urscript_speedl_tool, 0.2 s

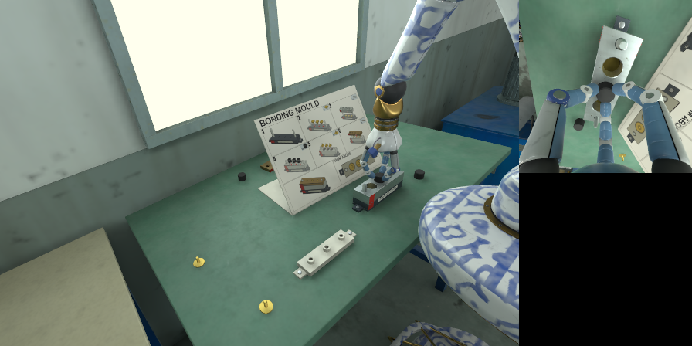R 301 476 703, 0 100 -1, -38 1 93, 24, tips 0 -20 146, 18 10 146, -17 10 146. Base. Camera 1375, -6 52 85, 99 12 0

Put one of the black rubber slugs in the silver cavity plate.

speedl(in_tool([0.000, 0.000, 0.000, 0.00, 0.00, 0.00]), a=5)
rq_move(239)
set_thumb([0.000, 0.000, 0.000])
set_index([0.000, 0.000, 0.000])
set_middle([0.000, 0.000, 0.000])
set_base([0.000, 0.000, 0.00])
